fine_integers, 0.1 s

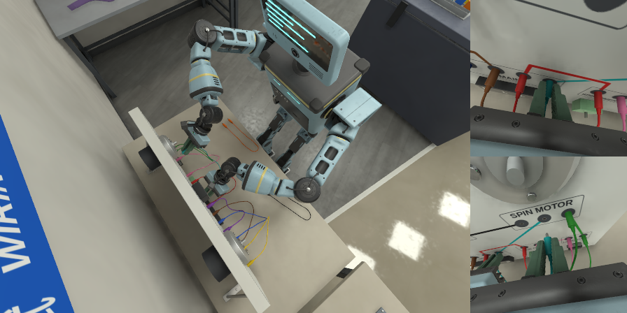R 637 -82 277, 74 -1 -67, -1 -100 0, 12. L 679 103 149, 73 0 -68, 0 -100 0, 11. Base. Camera 682 352 1133, -22 -30 -93, -80 60 -1
63732,-8184,27651,28636,-61,12776,1159,67895,10296,14932,28777,12,12581,1117,0,0,0

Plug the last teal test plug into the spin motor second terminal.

63964,-8236,27532,28656,-67,12748,0,67989,10275,15016,28636,-22,12821,0,22,-4,-4
